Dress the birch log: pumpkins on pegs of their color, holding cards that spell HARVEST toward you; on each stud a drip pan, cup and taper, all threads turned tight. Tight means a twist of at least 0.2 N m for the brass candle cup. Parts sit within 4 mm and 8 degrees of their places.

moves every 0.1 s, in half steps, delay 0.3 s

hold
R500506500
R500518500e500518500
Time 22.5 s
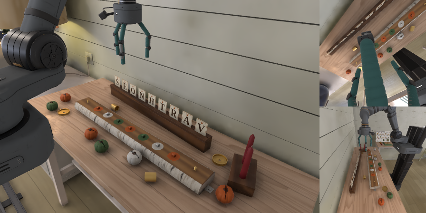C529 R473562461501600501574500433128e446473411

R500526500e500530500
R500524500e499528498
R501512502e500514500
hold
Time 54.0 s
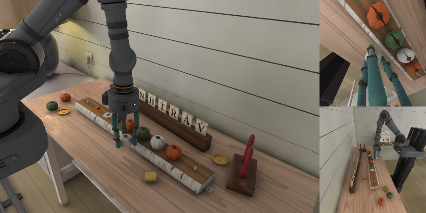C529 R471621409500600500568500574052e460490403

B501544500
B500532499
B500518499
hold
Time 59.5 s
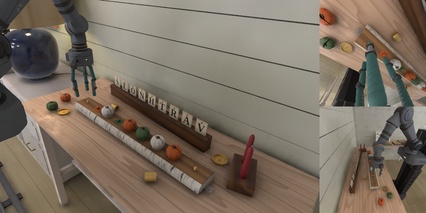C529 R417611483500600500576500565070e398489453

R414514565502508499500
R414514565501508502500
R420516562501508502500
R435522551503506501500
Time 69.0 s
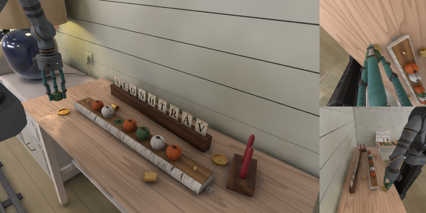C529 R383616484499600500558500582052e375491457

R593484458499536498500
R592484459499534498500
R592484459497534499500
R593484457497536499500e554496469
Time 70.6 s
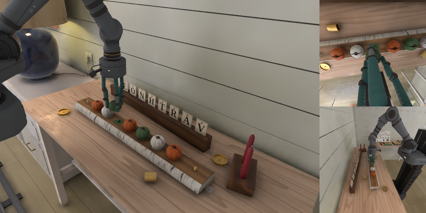C529 R457609449499600500599501488052e427488433

R498500501500500500500
hold
R500502500
R501516497
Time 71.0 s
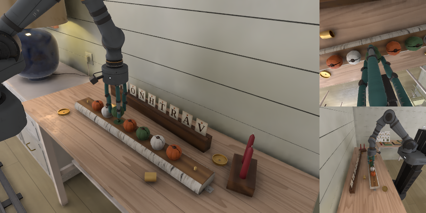C529 R460615448500600500598500478052e431492434

R501530493500498500500
R502534495
R502530499
R502518499
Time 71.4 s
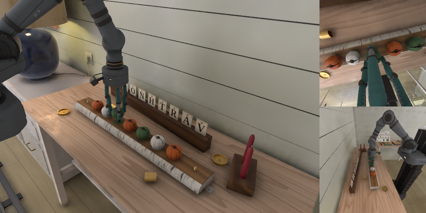C529 R460617448500600500598500478052e432493435

hold
hold
R500500500500500500510
R500500500500500500508
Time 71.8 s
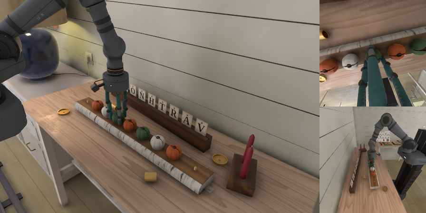C529 R460623448500600500598500479052e435497436

hold
hold
hold
hold
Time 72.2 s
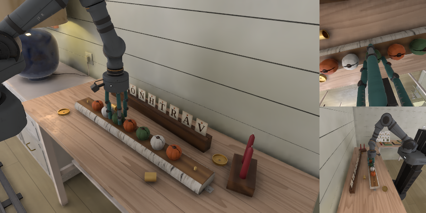C529 R460623448500600500598500479061e435497436

R500472500500504500505
R500444504501508502500
R495432521502518504500
R491436541505528504471
R489450560506534506500
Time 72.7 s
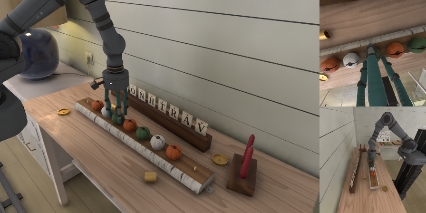C529 R460621448500600500597500478061e434495435

R488468575505536509500
R487482589505534509500
R484490597504532507500
R482492601504532507500
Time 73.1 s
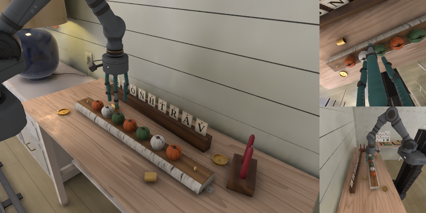C529 R458606458497600504590505456058e427488435

R481494604505534509500
R483494603505534509500
R485494602504532507500
R483492603504532507500
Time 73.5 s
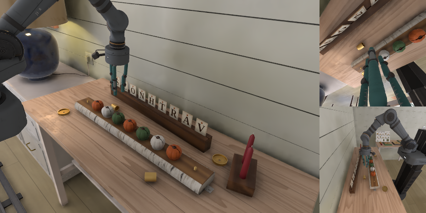C529 R455604479492599508575511435036e425492444

R484492604505534509500
R484494604505534509500
R485494602503532510500
R484494597503532510500
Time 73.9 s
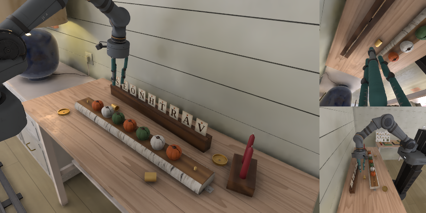C529 R451602502488599512556516419036e425499454

R488498591503532510500
R492508573503526510500
R495516550504520507500
R501512527
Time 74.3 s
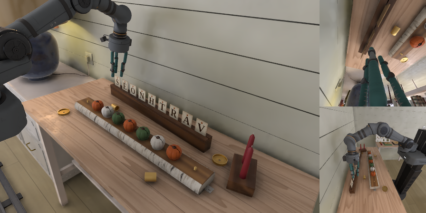C529 R447601524484598516532520407036e426511464

hold
hold
hold
hold
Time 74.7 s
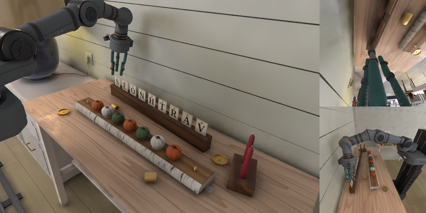C529 R445603533482597518520522404036e428523469

hold
R502524504
R503546505
R502552504
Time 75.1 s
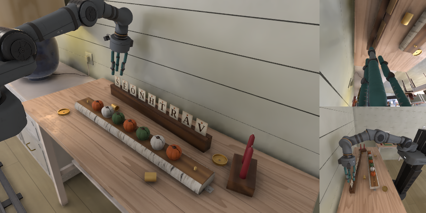C529 R446603533482597519520523405036e428523469

R500544500500502500471
R497532499
R500520500
R500512500
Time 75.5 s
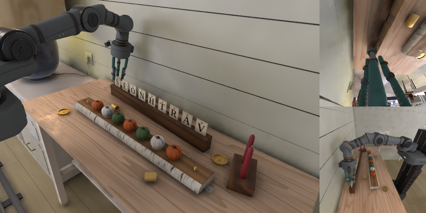C529 R446612534482597519520522405036e429528470

hold
hold
R500498500
hold
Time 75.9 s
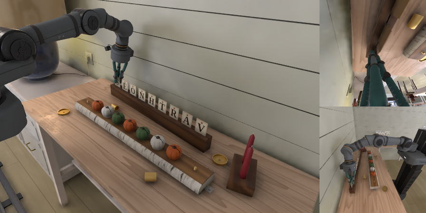C529 R446616533482597519519522404014e429531470

hold
hold
R501470497
R501444488500498500500e493456490
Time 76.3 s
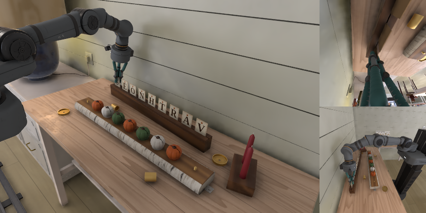C529 R446616533482597519519522405007e429530470

R503442455e484426475
R502456419
R504474398500498500500
R504490391
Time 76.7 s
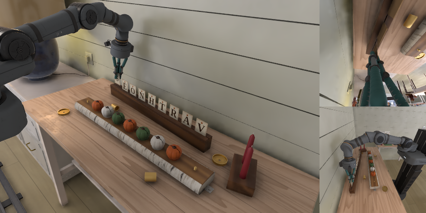C529 R446608531482597519520523405007e428525469

R511498390498498501500
R516498391
R525498391
R533498393496496502500
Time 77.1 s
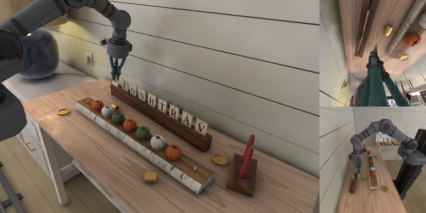C529 R447603509483596520521524405007e424506458

R542500397
R549500401498498501500
R554498402
R559498404497498499500
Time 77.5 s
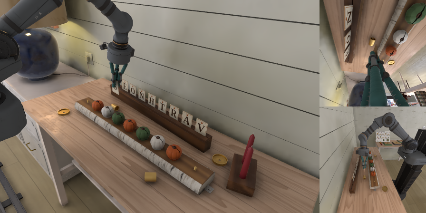C529 R453603485482596520523524405007e427497445

R562498409e543502454
R563498411498498501500e545508453
R566498412
R566498412500498500500
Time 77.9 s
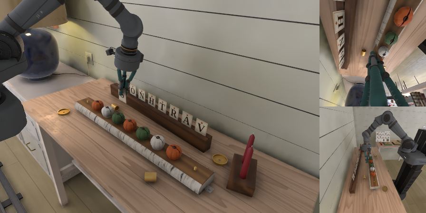C529 R465602464482597519524523406007e435494433

R566500412
R565500410500498500500
R564498413
R564498413497498499500
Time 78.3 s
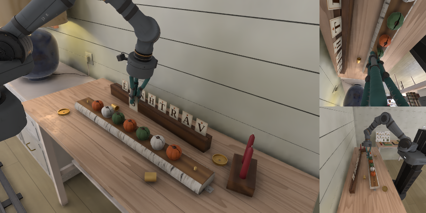C529 R479602444481596519525523406007e445495422

R563498411
R564500413500498500500
R554510428
R541518446
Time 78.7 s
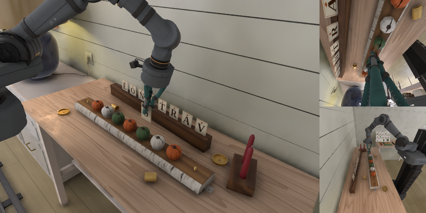C529 R494601424481597518526522406007e457498411

R521514472
R507506492
hold
hold
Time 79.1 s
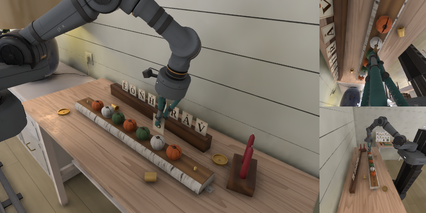C529 R504604409480596518527523406007e467503400

hold
R494508494500498500500
R492518489
R493520492
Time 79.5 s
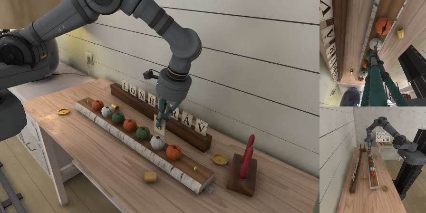C529 R505604409481596518527523406007e468503399

R498518496
R500512500
hold
hold
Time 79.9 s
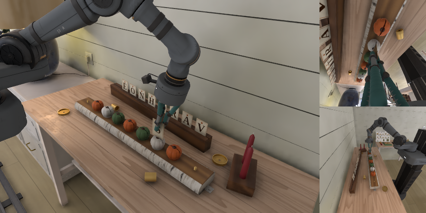C529 R503607408480596518528523407007e468504398

hold
R500506500
R500514500500500500507
hold
hold
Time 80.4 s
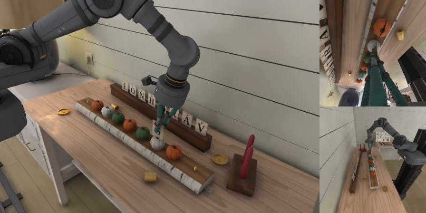C529 R503608408480596518528523407007e468505398

hold
hold
hold
R500476500500500500511
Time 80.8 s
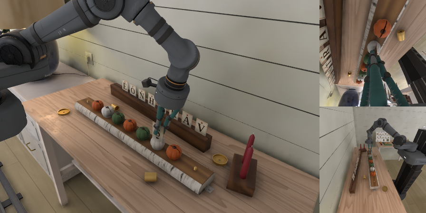C529 R503610408480596518528523407015e469506398

R504450503499500498500e482476505
R515436515495502496500e477472517
R527440533492504493517e484478529
R546464552491504491500e500500538
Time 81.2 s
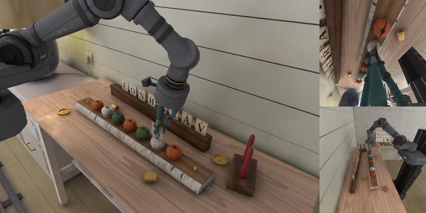C529 R504608408480596518528523407015e468505398

R562492564488504491500
R567508568487506489500
R565514569489506488500
R564516568492504489500
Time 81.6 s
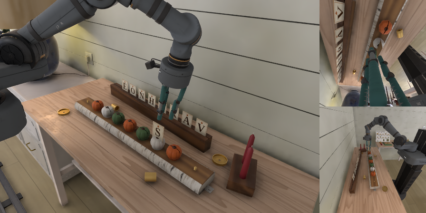C529 R510596414486598513527516405036e466501404

R563518566492504489500
R553524551492504489500
R538528536495502491500
R519518519499502494500
